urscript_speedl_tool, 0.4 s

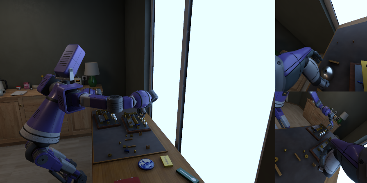R 29 543 1221, 0 100 0, -57 0 82, 0, tips 17 39 106, 19 51 108, 6 43 68, -10 41 61. L -351 686 1820, 1 100 3, -43 3 -90, 70, tips 15 -4 124, 24 -89 125, 7 -89 125, -10 -40 66. Base. Camera 748, 0 27 96, 100 0 0

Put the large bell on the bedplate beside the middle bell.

speedl(in_tool([0.000, 0.000, 0.000, 0.00, 0.00, 0.00]), a=5) # right
rq_move(255) # right
set_thumb([0.000, 0.000, 0.000]) # right
set_index([0.000, 0.000, 0.000]) # right
set_middle([0.000, 0.000, 0.000]) # right
set_ring([0.000, 0.000, 0.000]) # right
speedl(in_tool([0.000, -0.002, 0.056, 0.00, 0.00, 0.00]), a=5) # left
rq_move(69) # left
set_thumb([0.000, 0.000, 0.000]) # left
set_index([0.000, 0.000, 0.000]) # left
set_middle([0.000, 0.000, 0.000]) # left
set_ring([0.000, 0.000, 0.000]) # left
set_base([0.000, 0.000, 0.000])
